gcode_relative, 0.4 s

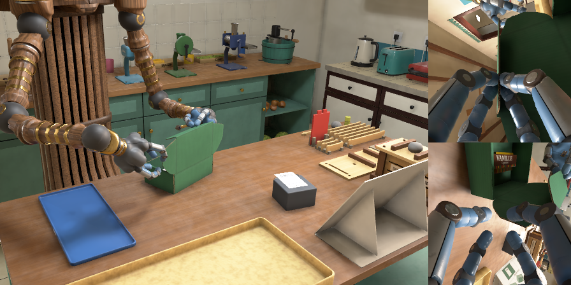R 746 -206 170, -6 82 -58, 67 46 58, 40, tips 0 -30 179, 29 0 179, 0 29 179, -29 0 179. L 672 73 204, 54 -82 19, -27 -38 -88, 4, tips 0 11 178, 13 -1 178, 2 -12 178, -11 0 178. Base. Camera 1764 -1063 807, -61 69 -39, 75 67 2

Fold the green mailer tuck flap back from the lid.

T2 G91 G1 X0.0 Y0.0 Z0.0 A0.0 B0.0 C0.0 S13.4
T2 M100 (thumb) 0.0 3.8 -0.6
T2 M100 (index) 4.4 1.0 0.8
T2 M100 (middle) -0.8 -4.1 0.4
T2 M100 (ring) -4.5 0.1 0.4
